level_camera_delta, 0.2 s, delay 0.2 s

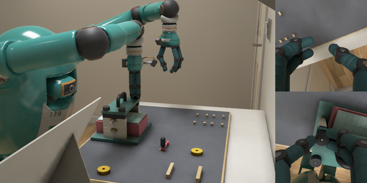R -16 343 1194, 0 100 0, -1 0 -100, 15, tips 0 -17 145, 12 16 146, -12 15 146. L 122 276 1324, 0 100 0, -73 0 69, 25, tips 0 22 146, 12 -20 147, -12 -21 147. Base. Camera 1285, -1 27 96, 100 2 0

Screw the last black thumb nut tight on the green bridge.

R500500500500500500506t500497500i500504500m500503500 L500500500500500500499t500501500i500500501m500500500 B500500500
